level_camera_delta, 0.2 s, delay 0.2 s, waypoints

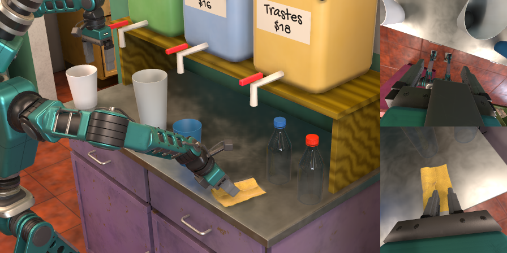R 66 999 1494, 56 78 27, 41 3 -91, 23. L -331 769 1916, 0 100 0, 72 0 -69, 94. Camera 1841, -2 47 88, 100 5 0

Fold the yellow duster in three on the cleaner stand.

R525510496501495500498 L500500500
